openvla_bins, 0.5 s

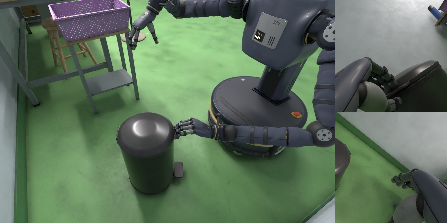R -104 -311 882, 2 72 69, -87 35 -34, 96, tips 15 -12 123, 21 106 124, 4 106 125, -13 107 122, -28 104 102. L 46 86 833, -88 35 34, 48 63 61, 20, tips 16 -28 125, 21 -62 126, 4 -62 126, -12 -65 122, -27 -67 109. Camera 995, -2 -72 -69

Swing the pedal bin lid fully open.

128 128 128 128 128 128 255 128 128 128 128 128 128 128 128 128 128 128 128 128 128 128 127 128 128 128 128 128 0 128 122 128 128 135 128 128 135 128 128 134 128 128 134 128
